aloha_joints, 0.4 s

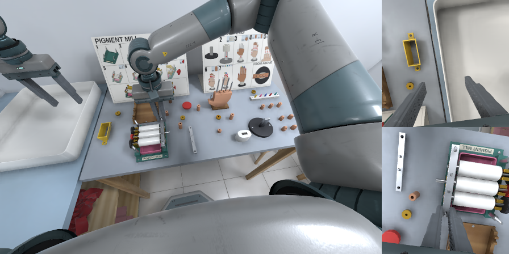R joints 109 9 -107 109 -76 71 -84, 488 47 73, 0 0 -100, 2 100 0, 13. L joints 111 60 -102 101 -79 93 -140, 583 399 147, 1 0 -100, 2 100 0, 80. Torso joints 606. Camera 127 -11 500, 56 -11 -82, -19 -98 0
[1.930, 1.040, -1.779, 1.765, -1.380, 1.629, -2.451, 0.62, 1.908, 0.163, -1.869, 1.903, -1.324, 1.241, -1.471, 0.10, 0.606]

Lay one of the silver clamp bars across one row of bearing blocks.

[1.929, 1.040, -1.779, 1.764, -1.380, 1.629, -2.451, 0.62, 1.905, 0.161, -1.872, 1.902, -1.328, 1.240, -1.470, 0.18, 0.606]
